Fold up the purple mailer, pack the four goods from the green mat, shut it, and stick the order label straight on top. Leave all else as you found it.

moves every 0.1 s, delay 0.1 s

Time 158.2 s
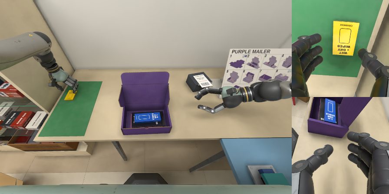C550 R564604334418554518493458591026t500478645i523521647m500521647r477521647e646550245 L377631380500600499400500496064t500542645i523459647m500459647r477459647e393539310 E500550

hold
hold
L498513497i500501500
L496524496
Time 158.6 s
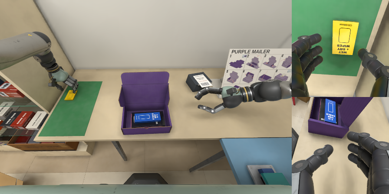C550 R564604334418553518493458590026t500478645i523521647m500521647r477521647e646550246 L377633380500600500400500496064t500542645i523459647m500459647r477459647e393540310 E500550

L496522497
L498515498
L500512498
L500510498
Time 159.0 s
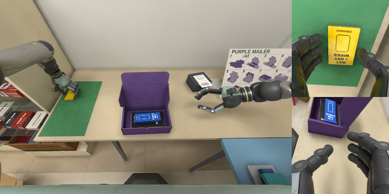C550 R564604334418554518493458590026t500478645i523521647m500521647r477521647e646550246 L376642380500600500400500496064t500542645i523460647m500459647r477459647e393545310 E500550

L500506499
hold
hold
Lt500498500i500502500m500502500r500502500
